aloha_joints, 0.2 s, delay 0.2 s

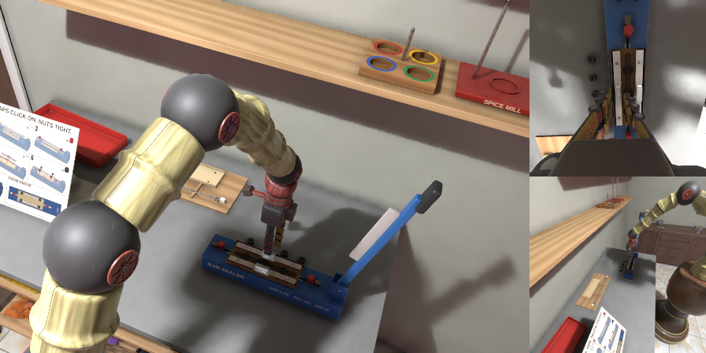R joints 9 25 30 86 0 38 77, 622 -91 124, 0 0 -100, -100 -7 0, 24. Torso joints 258. Base. Camera -121 -322 1081, 69 25 -68, 42 -90 9
[0.156, 0.442, 0.528, 1.502, 0.005, 0.664, 1.339, 0.18, 0.258, 0.000, 0.000, 0.000]

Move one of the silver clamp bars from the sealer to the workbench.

[0.154, 0.473, 0.541, 1.489, 0.005, 0.635, 1.342, 0.00, 0.258, 0.000, 0.000, 0.000]
